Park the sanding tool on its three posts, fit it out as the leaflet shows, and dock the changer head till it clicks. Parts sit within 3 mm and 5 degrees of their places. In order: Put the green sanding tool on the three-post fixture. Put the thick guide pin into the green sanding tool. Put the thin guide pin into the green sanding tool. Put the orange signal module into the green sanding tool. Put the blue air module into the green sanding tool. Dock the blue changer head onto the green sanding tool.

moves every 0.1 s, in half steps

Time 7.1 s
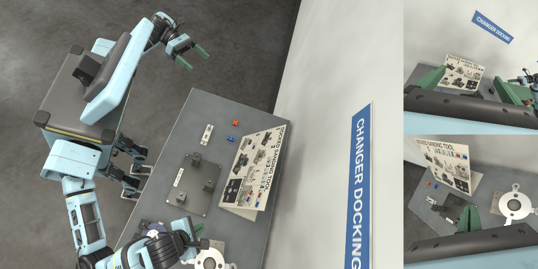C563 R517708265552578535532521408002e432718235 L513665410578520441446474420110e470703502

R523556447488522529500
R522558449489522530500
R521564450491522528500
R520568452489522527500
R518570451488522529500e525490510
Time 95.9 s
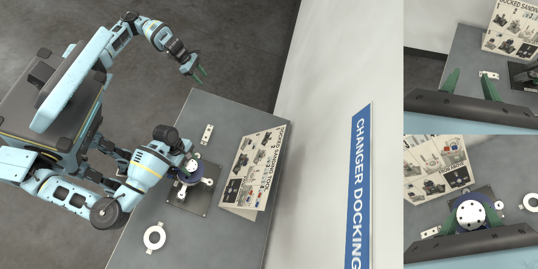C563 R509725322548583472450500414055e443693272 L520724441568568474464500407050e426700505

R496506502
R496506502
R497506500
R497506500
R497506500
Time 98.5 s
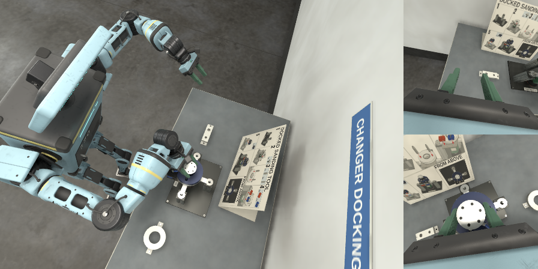C563 R509734323549583472450500414055e443698272 L520724441568568474464500407050e426700505

R500536497
R497536498501500506500
R497534498
R497522498
R497510498
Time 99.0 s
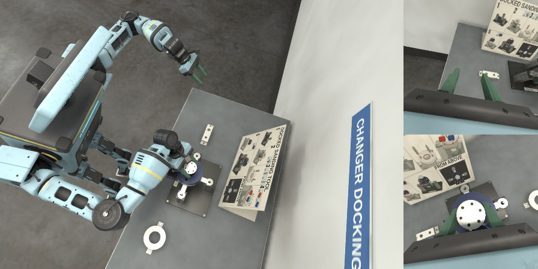C563 R509734323549583472449500414055e443698272 L520725441568568474464500407050e426700505

R497500498
R497492498
R497490498
hold
R497488498
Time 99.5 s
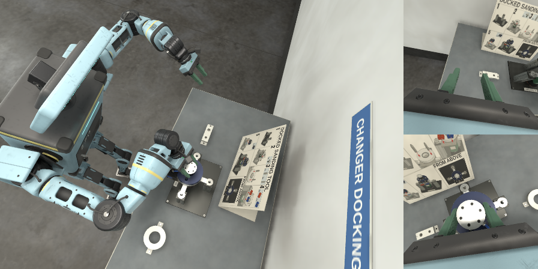C563 R509734323547584472449500414055e444698272 L520724441568568474464500407050e426700505

hold
hold
R497494500500500500500
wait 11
R497500500500500500522
hold
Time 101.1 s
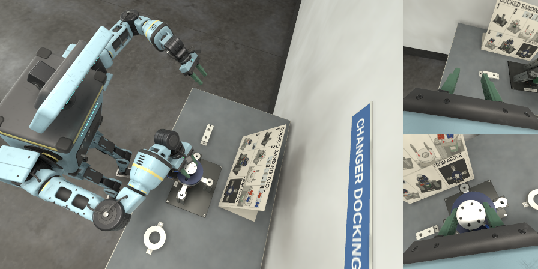C563 R509734323547584472449500414062e444698272 L520724441568568474464500407050e426700505

R497502500
hold
R500500500
R492482504
R483458509498500499500
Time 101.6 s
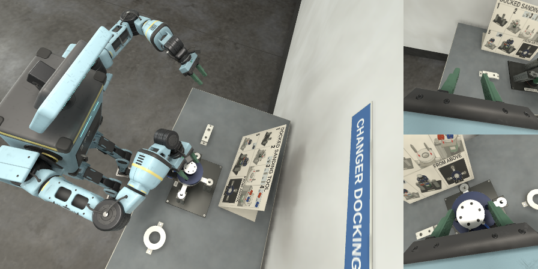C563 R508733323547584472449500414077e443698272 L520725441568568474464500407050e426700505

R468442518
R453436527e493438505
R440440534e488414509
R434448539e481406511
R435460538e479412517
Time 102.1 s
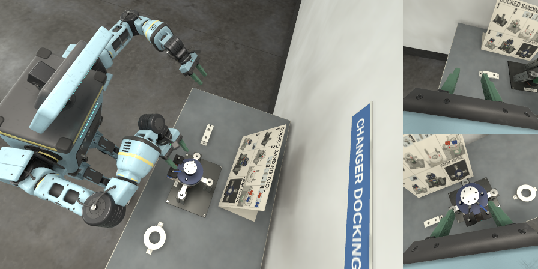C563 R495717331548583472450500414077e441680274 L520724441568568474464500407050e426700505

R440464534e482430516
R453474527500500503500e485452516 Le500498500
R468478518e485456513
R483488509e489474504
Re496490502
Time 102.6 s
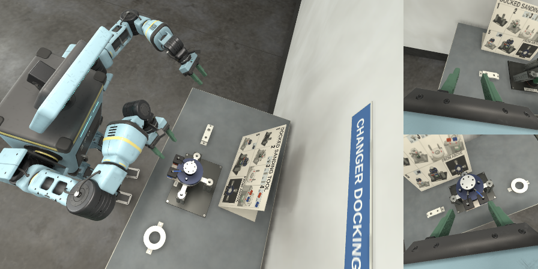C563 R484710337547583472449500414077e437666278 L520724441568568474464500407050e426700505

R499502502
hold
hold
hold
hold
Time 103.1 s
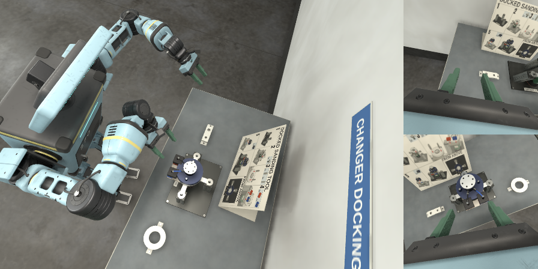C563 R484711337547584472449499414077e437666278 L520724441568568474464500407050e426700505

hold
hold
hold
hold
hold
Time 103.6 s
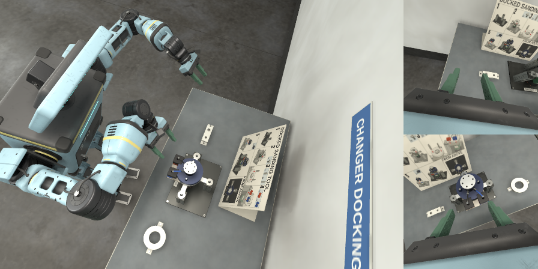C563 R484711337547584472449499414077e437666278 L520724441568568474464500407050e426700505

done
